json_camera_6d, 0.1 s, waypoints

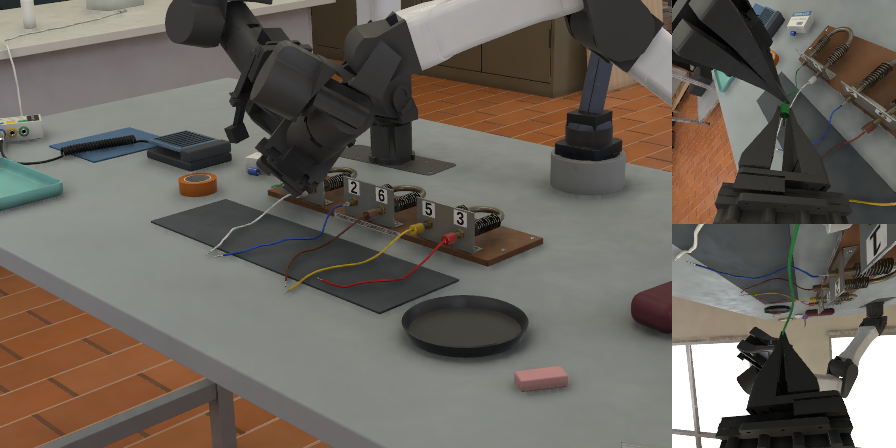R -57 -97 1374, 51 71 -49, 78 -13 61, 0. L -44 -101 1341, -42 26 87, 76 63 17, 11. Camera 1293, -4 -94 -33
{"right": {"position": [-0.057, -0.097, 1.374], "rotation": [-0.372, 0.688, 0.623, 0.779, -0.134, 0.613], "gripper": 0.000}, "left": {"position": [-0.044, -0.101, 1.341], "rotation": [0.502, -0.732, 0.460, 0.757, 0.629, 0.175], "gripper": 0.011}}

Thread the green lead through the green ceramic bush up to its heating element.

{"right": {"position": [-0.052, -0.088, 1.379], "rotation": [-0.334, 0.746, 0.577, 0.763, -0.145, 0.630], "gripper": 0.000}, "left": {"position": [-0.037, -0.098, 1.345], "rotation": [0.446, -0.711, 0.543, 0.790, 0.598, 0.136], "gripper": 0.008}}
